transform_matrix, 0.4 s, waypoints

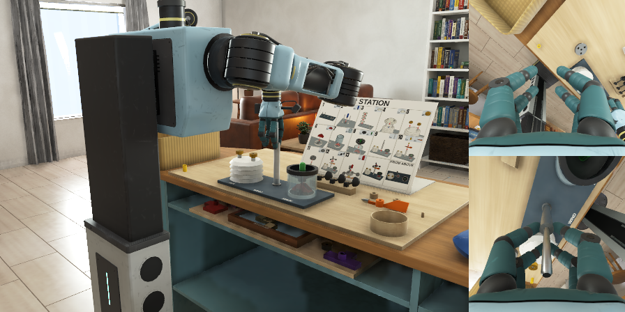R 419 21 1020, 0 0 -100, -92 -40 0, 14, tips 19 -15 130, 19 15 131, -19 6 128, -19 -6 128. L 369 356 1190, 0 0 -100, 73 -68 0, 27, tips 19 22 131, 19 -21 131, -19 -22 131, -19 22 131. Base. Camera -542 -847 1292, 66 71 -23, 73 -68 -2
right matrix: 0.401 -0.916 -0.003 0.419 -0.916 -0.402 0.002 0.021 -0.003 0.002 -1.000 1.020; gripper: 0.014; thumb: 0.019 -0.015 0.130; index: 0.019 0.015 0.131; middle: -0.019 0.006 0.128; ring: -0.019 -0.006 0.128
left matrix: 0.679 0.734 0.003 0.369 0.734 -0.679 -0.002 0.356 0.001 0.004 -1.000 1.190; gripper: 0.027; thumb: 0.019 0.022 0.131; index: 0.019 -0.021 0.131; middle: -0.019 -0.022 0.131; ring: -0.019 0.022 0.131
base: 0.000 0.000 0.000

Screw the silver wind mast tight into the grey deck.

right matrix: -0.646 -0.763 -0.003 0.438 -0.763 0.646 0.004 0.019 -0.001 0.005 -1.000 1.020; gripper: 0.000; thumb: 0.019 -0.003 0.126; index: 0.019 -0.004 0.122; middle: -0.019 -0.003 0.123; ring: -0.019 0.004 0.123
left matrix: 0.679 0.734 0.004 0.369 0.734 -0.679 -0.002 0.356 0.001 0.004 -1.000 1.190; gripper: 0.028; index: 0.019 -0.022 0.131
